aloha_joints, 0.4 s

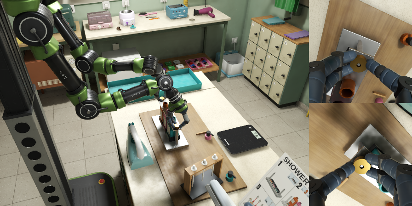R joints -1 11 92 -28 -73 -135, 586 -265 167, 0 0 -100, -73 68 0, 14, tips 0 -16 144, 12 16 146, -12 14 146. L joints -31 20 78 -30 -72 -130, 585 -22 166, -1 0 -100, 96 29 -1, 14, tips 0 16 144, 12 -15 146, -12 -16 146. Torso joints 833. Base. Camera 237 -1160 1006, 21 78 -59, 96 -28 -3
[-0.541, 0.355, 1.369, -0.517, -1.261, -2.270, 0.11, 0.000, 0.016, 0.144, 0.012, -0.015, 0.146, -0.012, -0.016, 0.146, -0.011, 0.193, 1.597, -0.481, -1.281, -2.358, 0.11, 0.000, -0.016, 0.144, 0.012, 0.016, 0.146, -0.012, 0.014, 0.146, 0.833, 0.000, 0.000, 0.000]

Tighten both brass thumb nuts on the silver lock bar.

[-0.540, 0.355, 1.369, -0.516, -1.258, -2.274, 0.14, 0.000, 0.018, 0.144, 0.012, -0.017, 0.146, -0.012, -0.018, 0.146, -0.011, 0.194, 1.596, -0.484, -1.283, -2.354, 0.14, 0.000, -0.019, 0.144, 0.012, 0.018, 0.146, -0.012, 0.016, 0.146, 0.833, 0.000, 0.000, 0.001]
